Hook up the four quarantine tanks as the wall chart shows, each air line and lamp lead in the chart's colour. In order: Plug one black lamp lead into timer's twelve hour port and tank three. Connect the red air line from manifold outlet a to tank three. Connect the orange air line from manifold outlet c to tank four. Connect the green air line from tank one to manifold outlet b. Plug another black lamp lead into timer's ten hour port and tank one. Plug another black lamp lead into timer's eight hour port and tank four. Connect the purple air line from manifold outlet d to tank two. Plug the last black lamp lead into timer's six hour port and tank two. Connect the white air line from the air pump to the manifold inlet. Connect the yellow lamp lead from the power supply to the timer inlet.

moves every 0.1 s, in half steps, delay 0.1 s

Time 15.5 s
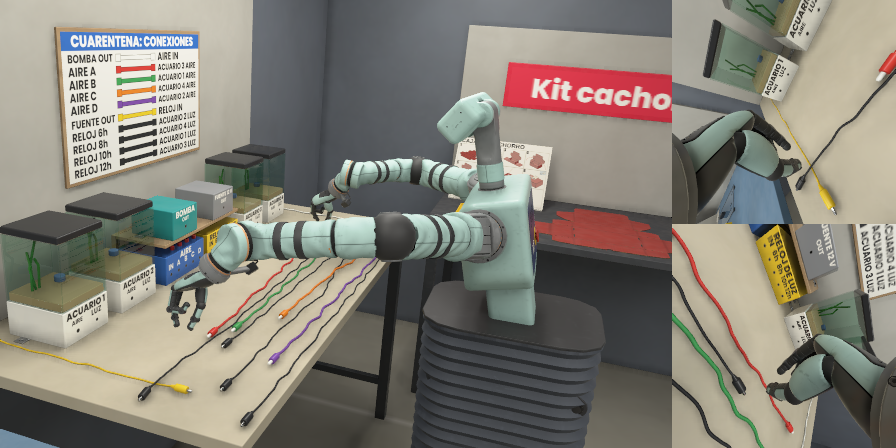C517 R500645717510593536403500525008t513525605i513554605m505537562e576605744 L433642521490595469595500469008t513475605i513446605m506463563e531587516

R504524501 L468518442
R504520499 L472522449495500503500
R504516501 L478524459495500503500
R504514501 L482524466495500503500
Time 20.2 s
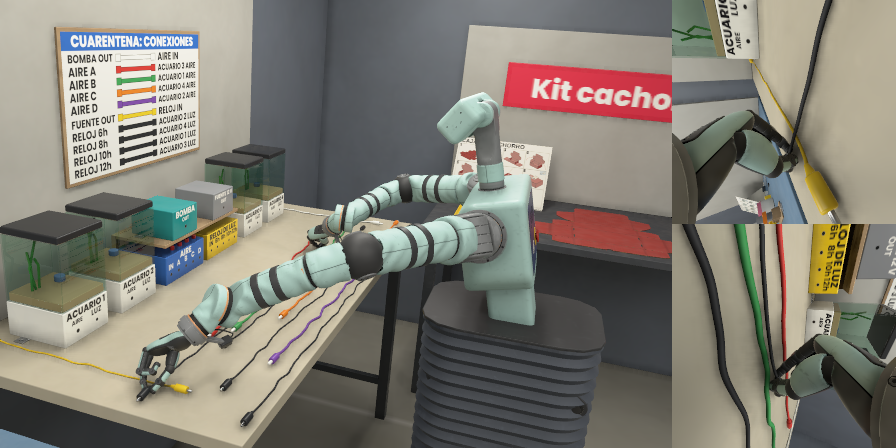C517 R500665717517573566404499526000t512530605i513549606m505537563e567618734 L423666504483574434597500475000t513468603i514452604m505463557e520600526

Rt501508497i501492496m500500497
Rt501510497i502489496 Lt500494499i501506498m500500498
Rm500500497 Lt501494498m500500498
hold
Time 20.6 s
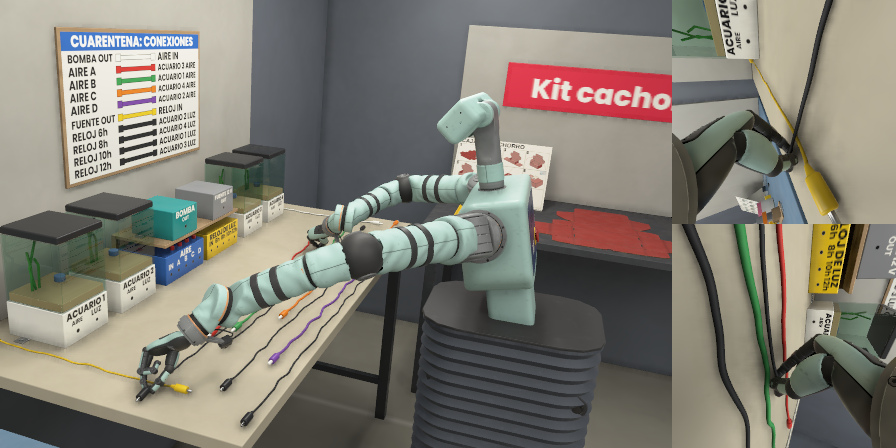C517 R500665717517573566404499526000t513533604i513548605m505537560e567618734 L423666504483574434597500475000t513467604i514453604m505463554e520600526

Rm500500497 Lt501494498i501507498m500499498
R504494499 L504492501
R504484499 L504482501
R503464497t501507497i502491497m500500497 L505462503498502501500
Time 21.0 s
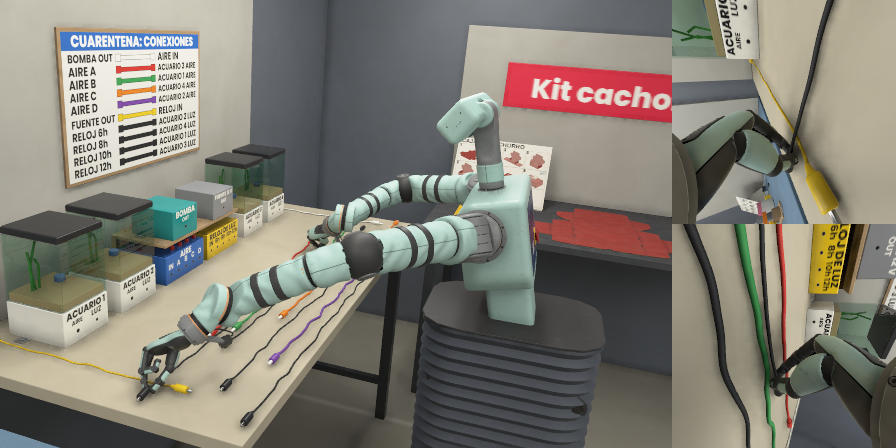C517 R500664717517573566404499526000t513533604i514548605m505537557e567617734 L423664504483574434597500475000t513468603i514453605m505462552e520600525

R503442495500502500500t501505498i501494498 L511438507t500498499i500503499m500500501
R511424490502504501500t500504499i500495499e490458497 L519420505498504499500t500499500i500502500m500501502
R518410486502506499500m500500501 L528406503498506499500t500498499i500502499m500501503
R526408482502506499500t500505499i500494498 L538406498498506501500t501496499i501504499
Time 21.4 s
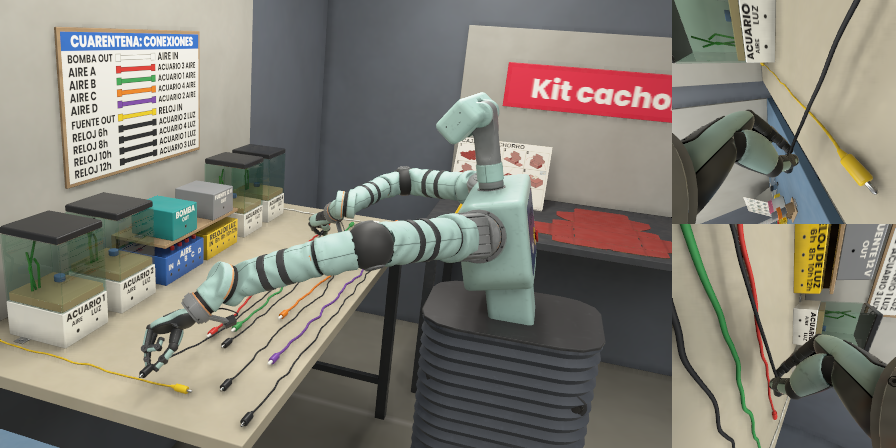C517 R502649714519572566404499529000t513532604i513548606m505537555e565608734 L426648505481572434596500472000t513469604i513453605m505463554e526591519

R535416478502506499500t500507498i501492497 L550418493498506501500t501495499i501505498
R541434480502506499500t501508497i502492497m500500499e496418493 L552434491498506499500t501494498m500500499
R542452482502506499500t501509497i502491497e499414489 L548452490498506499500t501494498i501506498
R534468488t501510497i502490497m500501498e503432490 L540470490t501493498i501507498m500499498
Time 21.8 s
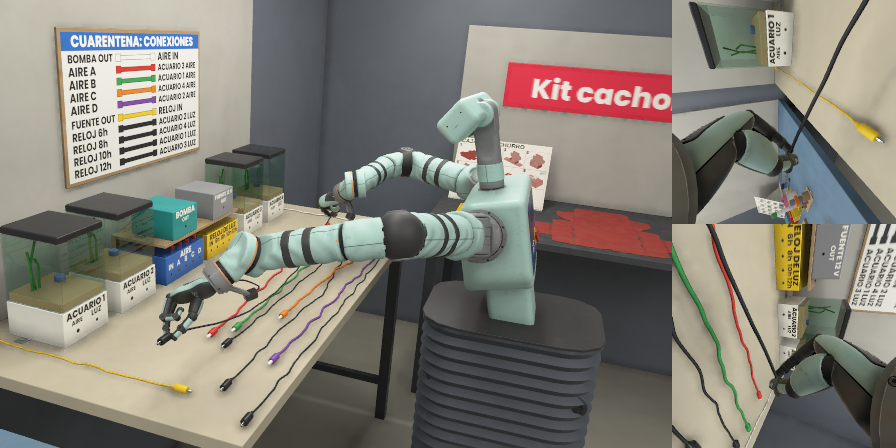C517 R510635710521571567405498532000t513532604i514547606m505537555e565591734 L436634503477571433595500468000t513468604i514453605m505463554e539584511

R525482492501504498500t501510497 L529482493500502500500
R515490498i501490496m500501498 L515490498t501494498i501506498
R506494500t501508498i501492497m500500499 L506494500t500497499i500503499
Rt500505498i500495498m500500501 Lt500498499m500501502
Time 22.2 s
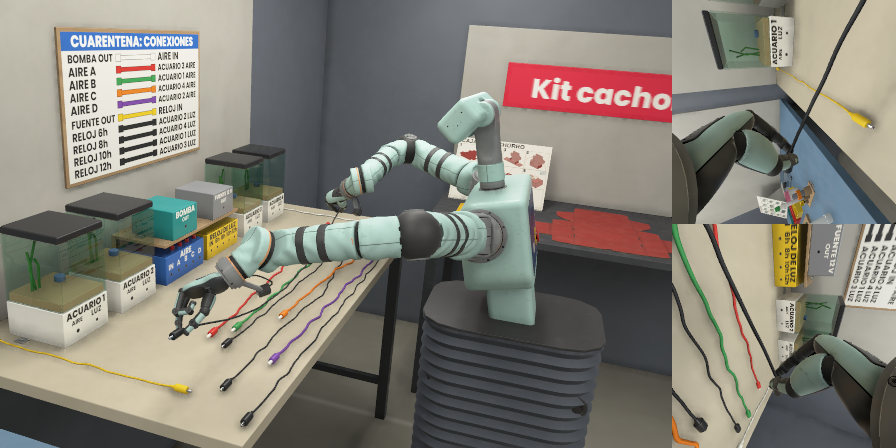C517 R513632709523571567406499533000t513532605i514547606m505538553e566585733 L440632502476571433594500467000t513468604i514453605m505462553e542583508

Rm500499502
Rm500499503 Lm500501503
hold
hold
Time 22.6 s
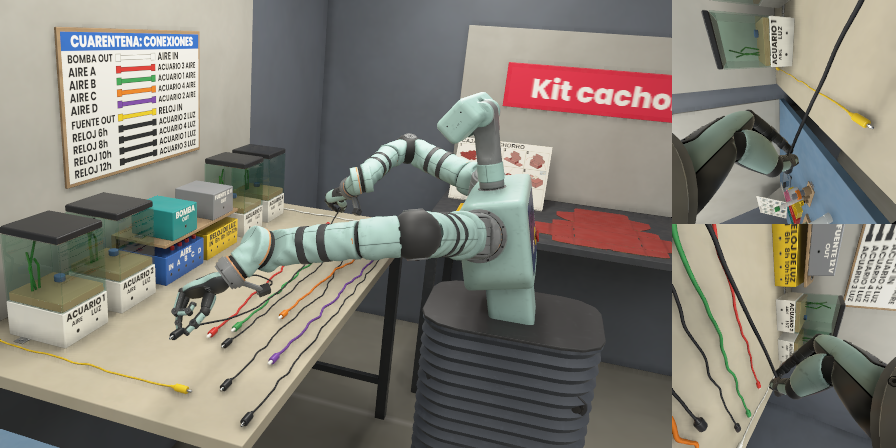C517 R513632709523571567406499533000t512532604i514547606m505537556e566585732 L440632502476571433594500467000t513469604i514453605m505463556e543582508

L502496501
hold
hold
L504496501
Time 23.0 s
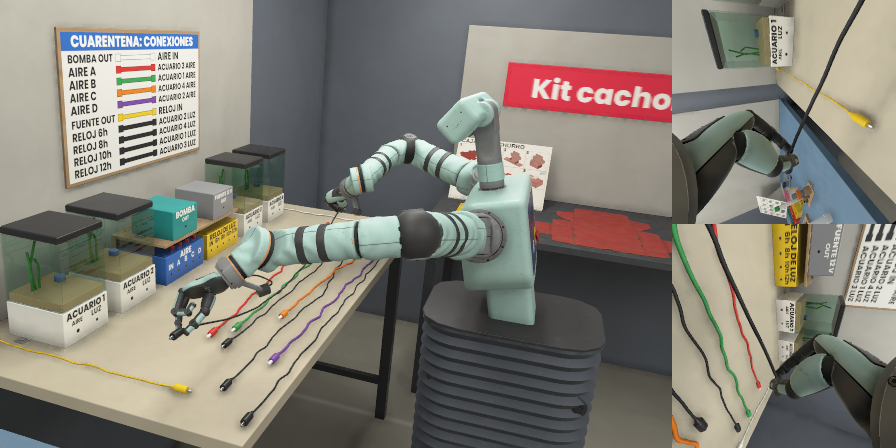C517 R513632709523571567406499534000t512532604i514547606m505537556e566585732 L440632502477571433594500467000t513469604i514453605m505463556e542583508

hold
B502497500
B510489500
B520477500
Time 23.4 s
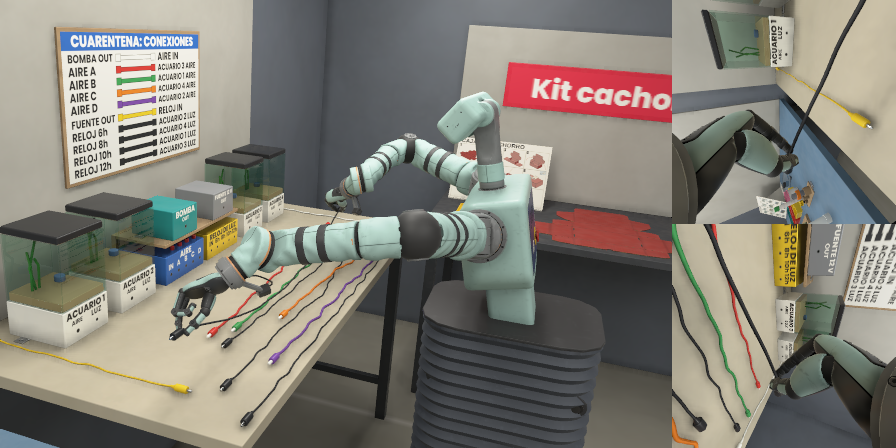C517 R512631710523570567406499533000t512532604i514547606m505537556e565585735 L440633503476571434594500467000t513469604i514453605m505463556e541582511

B528467500
B533461500
B535459500
B533461500
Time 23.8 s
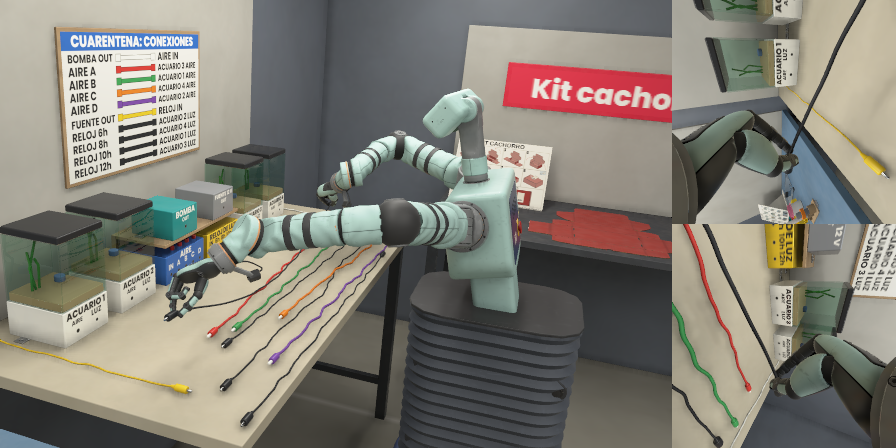C517 R504633732523571566406500534000t512532604i514547606m505537556e557586755 L431632525477571433594500467000t513469604i514453605m505463556e533583531

B527468500
B519478500
B510489500
hold
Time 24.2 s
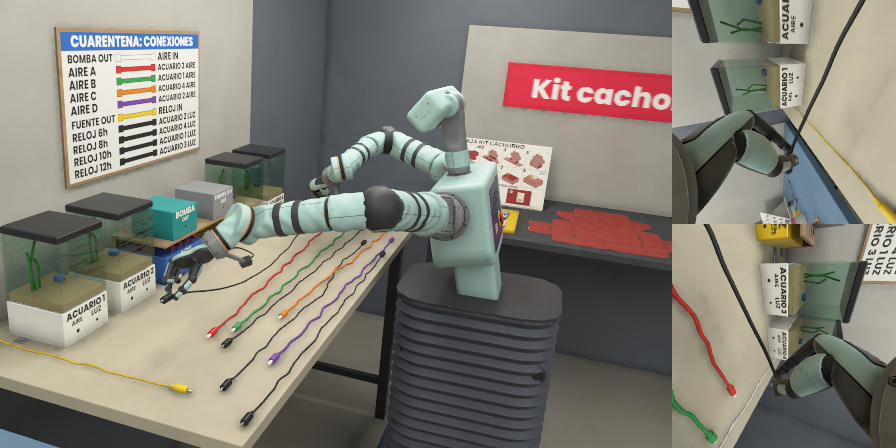C517 R499633745523571567406499533000t512532604i514547606m505537556e552585767 L426632538477570433594500467000t513469604i514453605m505463556e529582543

R505494491
hold
L499498504
hold
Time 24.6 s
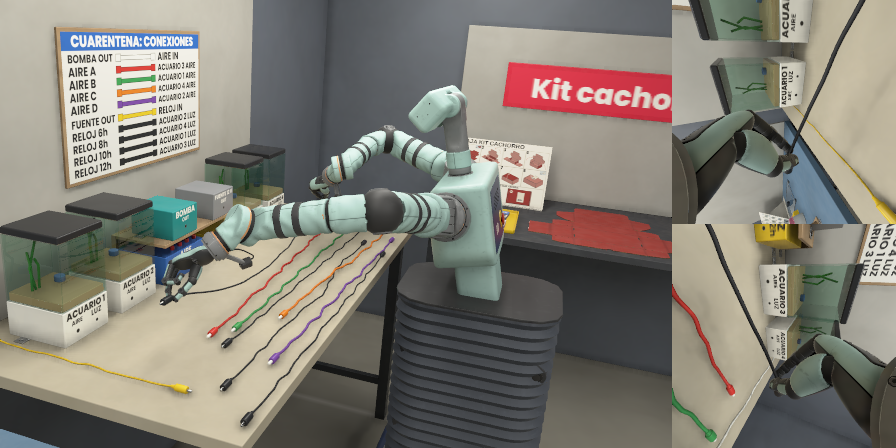C517 R499632743523571567406499533000t512532604i514547606m505537556e552585767 L427633536477571434594500467000t513469604i514453605m505463556e529583543

hold
hold
hold
hold
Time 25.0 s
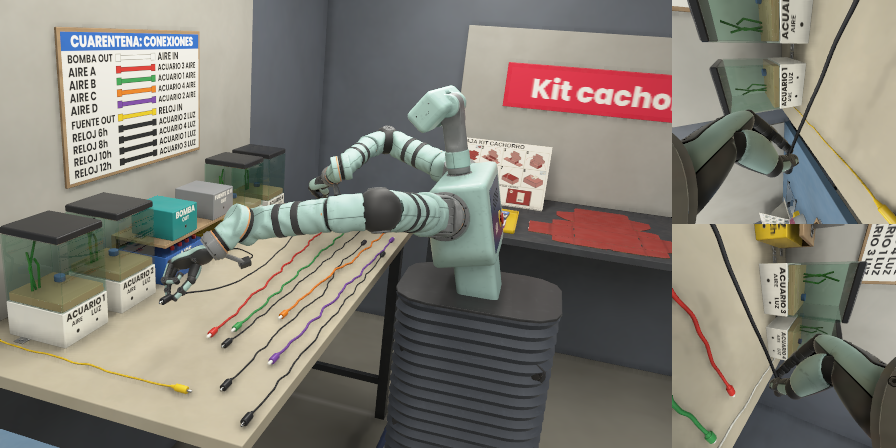C517 R499632744523571567406499533000t512532604i514547606m505537556e552585767 L426632536477571433594500467000t513469604i514453605m505463556e529583543

hold
R506496510 L507494512
R512494518 L514490524
R521490530 L523488539
